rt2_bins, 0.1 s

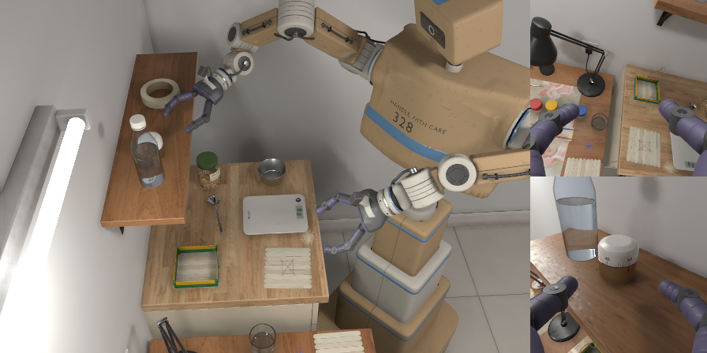R 536 -491 1399, 96 -3 -27, -3 -100 0, 78, tips 0 -47 146, 0 47 147. L 551 17 1378, 49 -61 -62, -60 -75 27, 76, tips 0 47 146, 0 -46 147. Camera 1166 430 2322, -50 -48 -73, -68 74 -2

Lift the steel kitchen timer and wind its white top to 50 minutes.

0 125 128 131 128 128 128 98 128 128 128 128 128 128 128 128 128 128 128 128 100 128 128 128 128 128 128
